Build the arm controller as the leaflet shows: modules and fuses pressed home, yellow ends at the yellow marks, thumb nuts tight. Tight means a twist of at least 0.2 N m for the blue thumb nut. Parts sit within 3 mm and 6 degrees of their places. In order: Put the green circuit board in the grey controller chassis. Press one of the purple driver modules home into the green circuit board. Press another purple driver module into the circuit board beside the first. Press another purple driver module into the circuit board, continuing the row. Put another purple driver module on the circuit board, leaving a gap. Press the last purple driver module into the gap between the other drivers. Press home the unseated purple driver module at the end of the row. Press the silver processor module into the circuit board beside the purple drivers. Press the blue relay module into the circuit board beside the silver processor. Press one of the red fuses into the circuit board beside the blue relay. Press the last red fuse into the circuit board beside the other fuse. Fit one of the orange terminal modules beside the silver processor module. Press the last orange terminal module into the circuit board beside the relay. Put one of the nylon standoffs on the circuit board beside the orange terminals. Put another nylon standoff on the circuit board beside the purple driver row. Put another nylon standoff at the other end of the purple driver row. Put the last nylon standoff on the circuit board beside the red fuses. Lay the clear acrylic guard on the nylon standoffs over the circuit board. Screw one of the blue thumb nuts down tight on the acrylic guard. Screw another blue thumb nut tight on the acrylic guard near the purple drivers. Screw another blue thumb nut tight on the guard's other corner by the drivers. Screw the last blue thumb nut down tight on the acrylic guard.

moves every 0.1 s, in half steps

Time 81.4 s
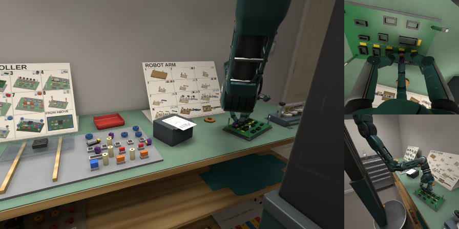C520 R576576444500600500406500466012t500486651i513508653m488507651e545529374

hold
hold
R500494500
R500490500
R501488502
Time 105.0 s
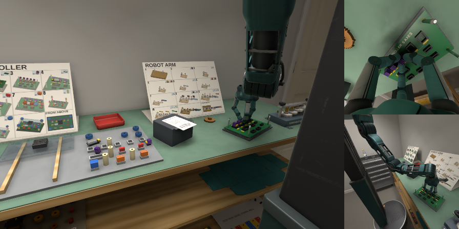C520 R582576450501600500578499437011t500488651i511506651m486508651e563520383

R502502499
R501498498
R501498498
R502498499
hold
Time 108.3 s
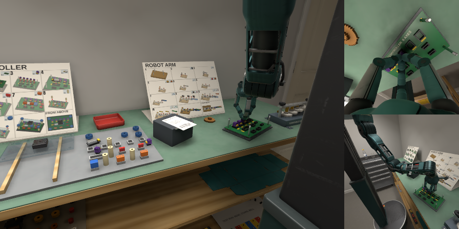C520 R582572450501600500578500437001t500493652i508505653m491505652e563520382

R501528502t500508495i488493492m512493493
R501528502
R501528502
hold
R501528502499500502500
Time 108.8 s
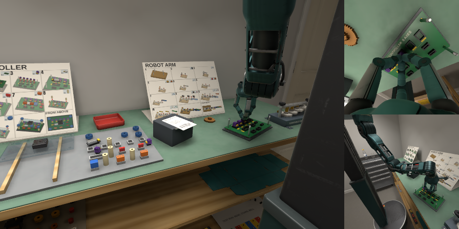C520 R582573450501600500578500437001t500494651i508505652m491505652e563520382

hold
hold
R499522502
R499518504
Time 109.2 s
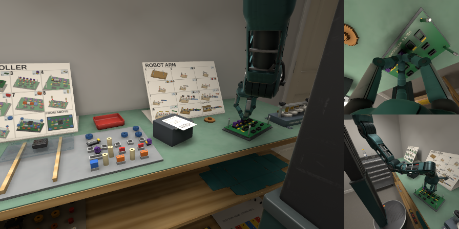C520 R582573450500600500578500437001t500494651i508505652m491505652e563520383

R500514506
R500510506
R499510509
hold
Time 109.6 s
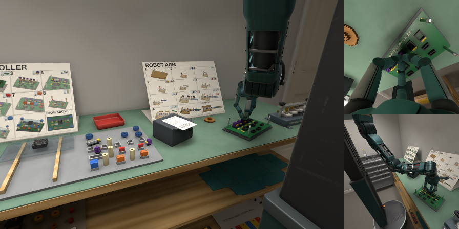C520 R582573450500600499578500437000t500494651i508505652m491505652e563520383

R500514508
R500518506
R501522502
R501526502
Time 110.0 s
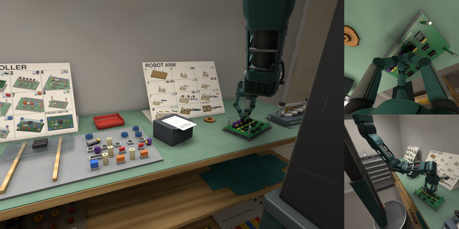C520 R581573451500600500578500437000t500494651i508505653m492505651e563519383

hold
hold
hold
R498518501
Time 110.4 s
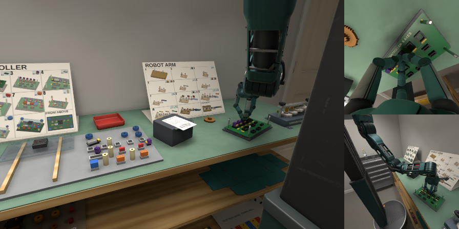C520 R582573451500600500578500437000t500494651i508505653m492505651e563519383

R499520498
R501520498
R501522498
hold
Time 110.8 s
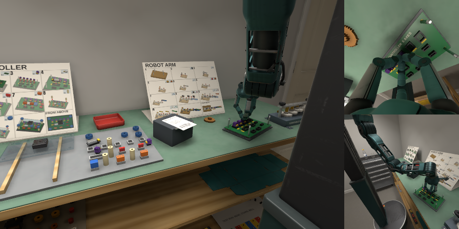C520 R582573450500600501578501438000t500494651i508505653m492505651e563520383

hold
R499514498t500504498i489494494m509495496
R498506499t500497500i497498497m502499499
R498498499t500488501i506503499m493504501
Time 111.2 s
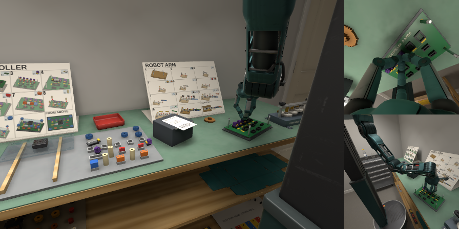C520 R582573450500600500578500437000t500494651i508505653m492504651e563520382

R498488499t500486501i509505499m490506501
R498474499t500489501i510506500
R499464498i506504501
R500460500
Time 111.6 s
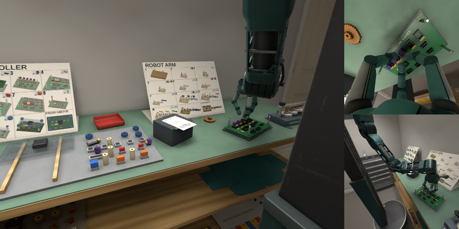C520 R581569450500600500578500437023t500480652i517510652m483510652e563520382

R500464500
R500478500
hold
R500500500
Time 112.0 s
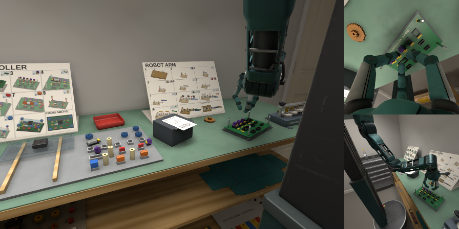C520 R582563450500600500578500437024t500480652i518510652m482510652e563519383

hold
R497500497500498500500
R478492484500482500500
R457484469501460498500
R449488472513440488500
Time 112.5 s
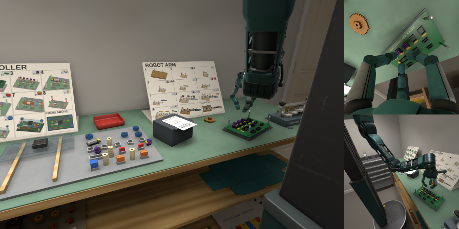C520 R577562447500600500586500449024t500480652i518510652m482510652e561521382

R450494486527424479500
R462496512538420467500
R474492531548420458500
R477488534546422452500
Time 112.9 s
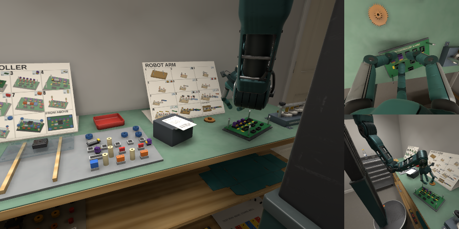C520 R569560449515593532598483503025t500480652i518510652m482510652e553527375

R473484527542422447500
R465480517535422443500
R461480508526424442500
R456482499520428442500
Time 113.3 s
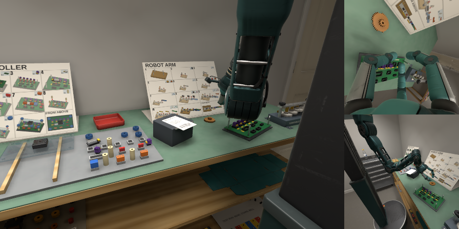C520 R562555454520572566568441544025t500480652i518510652m482510652e546532367

R451486490514430443500
R447488483508432443500
R441492478502434445500
R437494471499434448500
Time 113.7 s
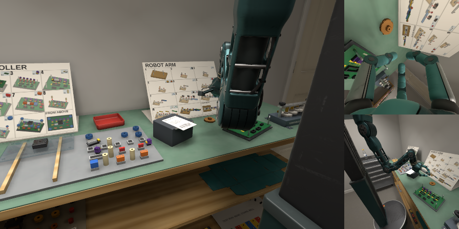C520 R551552451510560579509420560025t500480652i518510652m482510652e539535359

R434498468495434449500
R431502465493432450500
R430504461489432451500
R425508454485430452500
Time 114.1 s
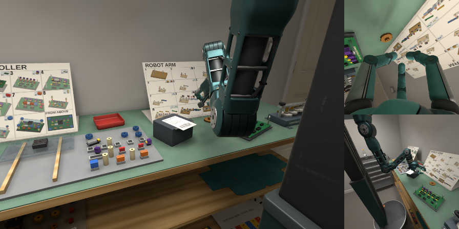C520 R535552443493564577451431553025t500480652i518510652m482510652e535537352

R422510451483428453500
R423512446482424453500
R424514444478422455500
R429516438476420455500
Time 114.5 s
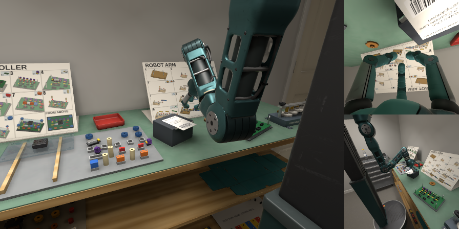C520 R518555431480579558409462520025t500480652i518510652m482510652e533537348

R431518433474416456500
R435518430470414457500
R439516429468412457500
R442512428468410457500
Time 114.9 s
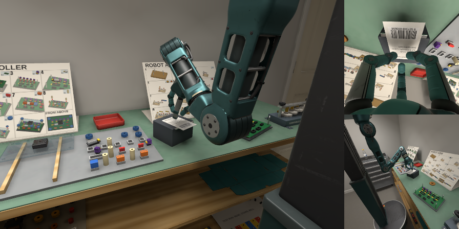C520 R504559415482595526407492463025t500480652i518510652m482510652e530537347

R443510430469408459500
R431506444476408468500
R414504459483408478500
R396502469492408488500
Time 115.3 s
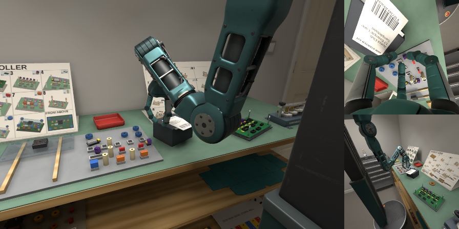C520 R489561402499600501452501412025t500480652i518510652m482510652e524536348

R380500476497408497500
R372500472498408501500
R369500463499408502500
R370500452499408504500
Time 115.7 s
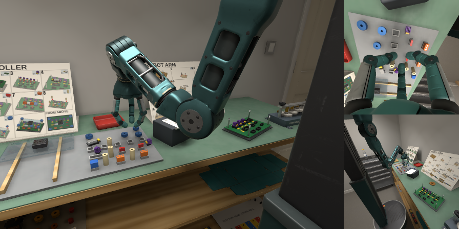C520 R462561395502600500519500402025t500480652i518510652m482510652e515534349

R377498446499412504500
R402498453499428504500
R430500463499448504500
R464500479497472503500
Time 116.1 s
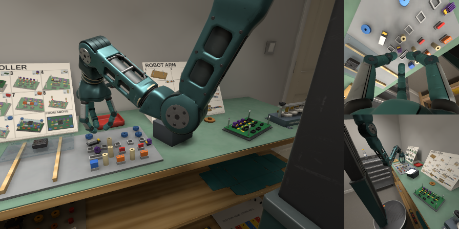C520 R442561386501600501564500423025t500480652i518510652m482510652e507532349

hold
hold
hold
R500500500
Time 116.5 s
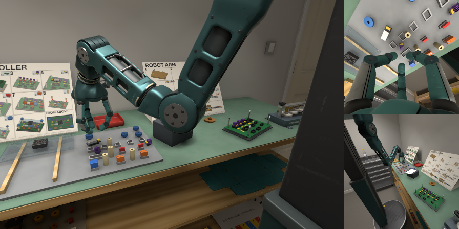C520 R440561384500600500570499429025t500480652i518510652m482510652e507531349

R500508500501498502500
R500524500500492500500
R501542502500484500500
R501556502500478500500
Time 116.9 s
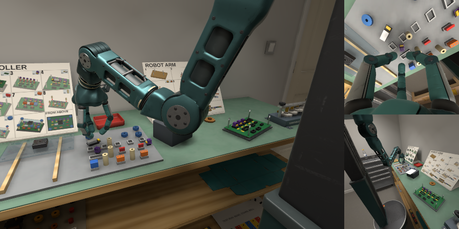C520 R439566384500600500574500433025t500480652i518510652m482510652e509532349

R502558499501480502500
R502550499501488502500
R500538500
R500528500
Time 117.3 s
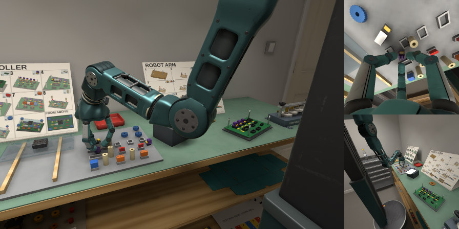C520 R440577384500600500581500441025t500480652i518510652m482510652e513534348

R500516500
R500506500
hold
hold
Rt500502500i498499500m502499500
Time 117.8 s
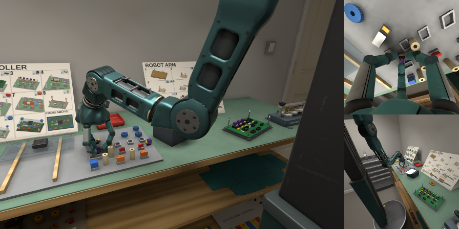C520 R440579384500600500581500441025t500480652i518510652m482510652e513534348

Rt500504500i496498500m504498500
Rt500504500
Rt500504500i496498500m504498500
Rt500504500i496498500m504498500
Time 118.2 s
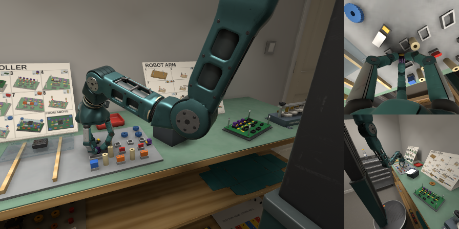C520 R440579384500600500581500441016t500484652i514508653m486508653e513534348

R500498500t500504500i496498500m504497500
R500492500t500502499i497498498m503498498
R500486500t500504497i493496495m507496495
R500474500t500508495i489494493m511494493
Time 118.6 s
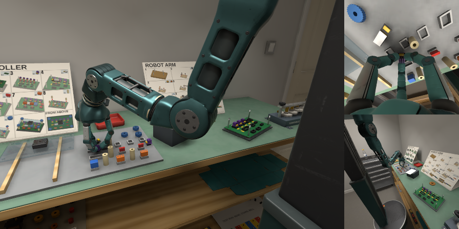C520 R440577384500600500581500441013t500485652i513508652m487507652e513534348

R506460505
R525440520500512500500
R552424541499524498500
R586422564499538498500
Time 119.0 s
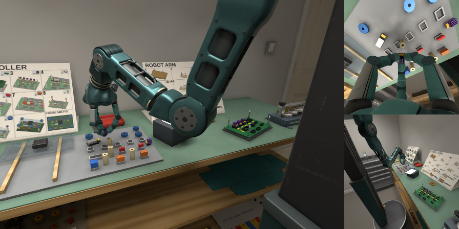C520 R447563390499600500573500432013t500485652i513507652m488507652e513533349

R612432581500550500500
R624458585499556498500
R628482584499558498500
R629496580499558498500
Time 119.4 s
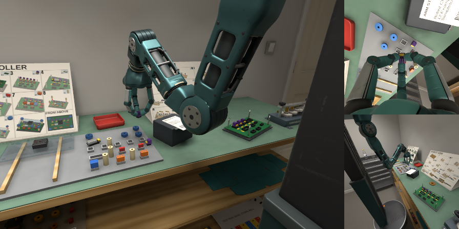C520 R474555408499600500539500408013t500485652i513507652m488507652e519534353

R632500575499556498500
R634500574501556498500
R632502570501556498500
R633502566499556498500
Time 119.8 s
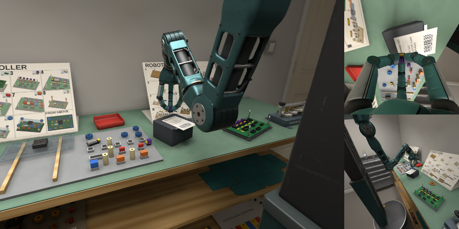C520 R502555424499600500498500400013t500485652i513507652m488507652e526535357

R632502562499556498500
R633500560501558498500
R633500558501558498500
R631500554501556498500
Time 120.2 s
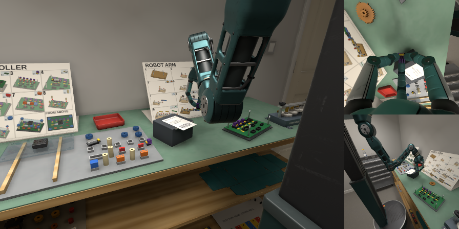C520 R531555436498600500457499410012t500485652i513507652m488507652e532533364

R630502550501556498500
R627502545499556498500
R624500544499558498500
R621500540501558498500
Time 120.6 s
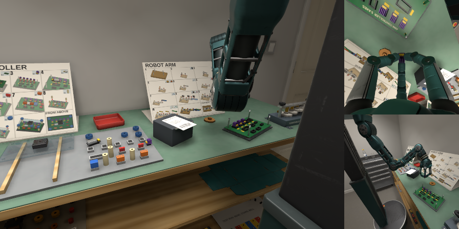C520 R558555446499600500424499435012t500485652i513507652m488507652e539529375

R620500539501556498500
R615500536499556498500
R611500533499554498500
R588500528501544498500
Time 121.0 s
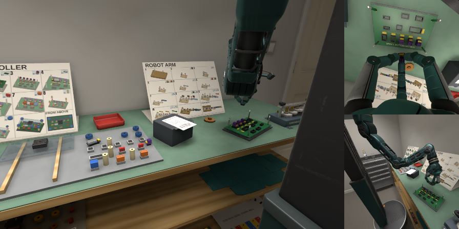C520 R582555453499600500405499470012t500485652i513507652m488507652e549521387

R562500519501532498500
R532500509501516498500
hold
R500500500499502498500i491493495m509494496
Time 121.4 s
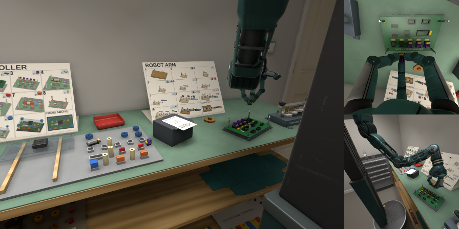C520 R588555455500600500402500481012t500485652i513507652m488507652e553517391

Ri491493495
Ri491493495
R501502502i491493495m509494495
R506516506i491493495
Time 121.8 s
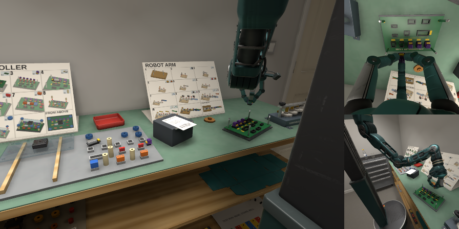C520 R588555455500600500402500481012t500485652i513507652m488507652e553517391

R515534514502502499500i491493495
R525560522502504499500i491493495m509494495
R528578525500504500500i491493495m509494495
R520568517i491493495m509494495
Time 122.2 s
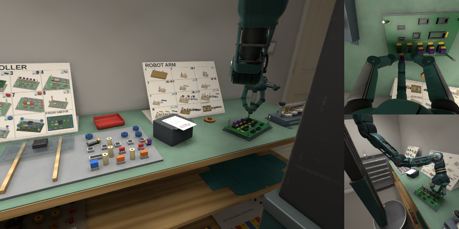C520 R593569460500600500401500483012t500485652i513507652m488507652e555514394

R509546510i491493495m509494495
R503520503i491493495m509494495
Ri491493495m509494495
R499500498i491493495m509494495
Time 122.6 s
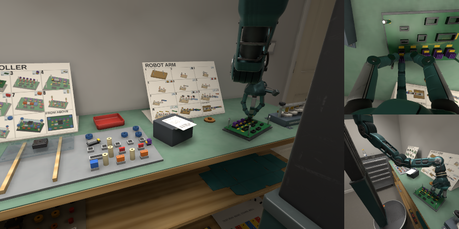C520 R594573461500600500401500483012t500485652i513507652m488507652e556513395

Ri491493495m509494495
R500502500i491493495m509494495
R498504501i491493495
R498506501i491492495
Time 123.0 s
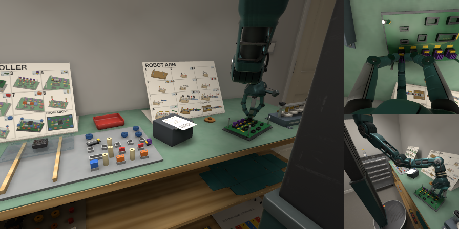C520 R594574461500600500401500483012t500485652i513507652m488507652e556513395

R498508501i491492495
R500508500i491492495
R498510501i491492495
R498512501i491492495m509494495
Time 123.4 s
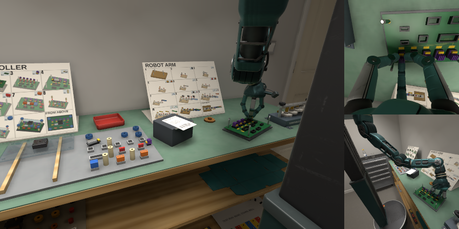C520 R594575461500600501401501483012t500486651i513507652m488507652e556513395

R498514501i491492495m509494495
R496516501i491492495m509494495
R496516501i491492495m508494495
Ri491492495
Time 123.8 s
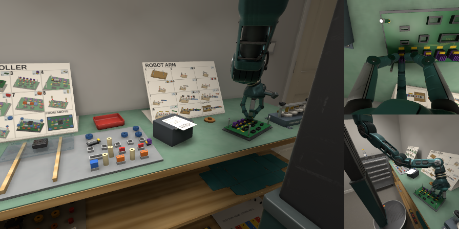C520 R593576461501600501401501483012t500486651i513507652m489506651e556512396

Ri491492495
Ri491492495m507495496
Ri491492495m506495497
R498512499i491492495m506496497
R498514499i491491495m506496497
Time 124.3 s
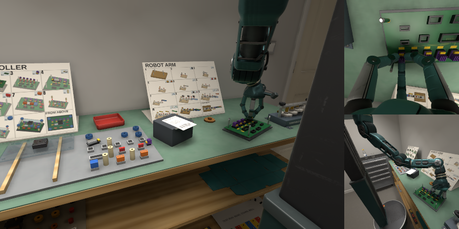C520 R593576461501600501401501483011t500486651i513507652m489506651e555512396

R498518499i491491495m506496497
R498520501i491491495m506496497
R498522501i491491494m505496497
R496522501i491491494
